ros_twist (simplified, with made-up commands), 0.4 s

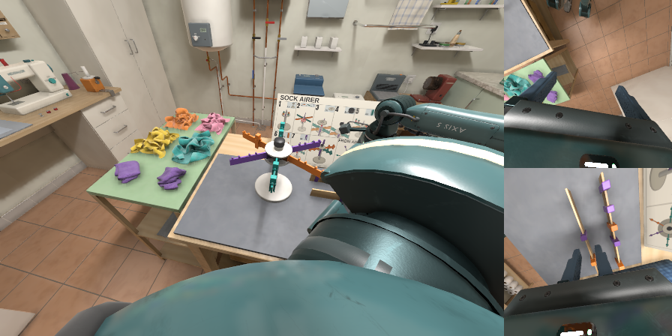R 149 -565 156, 0 0 -100, 50 -87 0, 26. L 387 229 506, 0 0 -100, 0 100 0, 110. Base. Head -42 44. Camera 90 -55 544, 54 -48 -69, -67 -74 0

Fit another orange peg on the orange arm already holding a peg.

right_twist: {linear: {x: -0.165, y: -0.092, z: -0.136}, angular: {x: -0.01, y: 0.01, z: 0.26}}
right_gripper: {position: 0.026}
left_twist: {linear: {x: 0.000, y: 0.000, z: 0.000}, angular: {x: 0.00, y: 0.00, z: 0.00}}
left_gripper: {position: 0.110}
cmd_vel: {linear: {x: 0.000, y: 0.000}, angular: {z: 0.000}}
head: {pan: 0.00, tilt: 0.00}
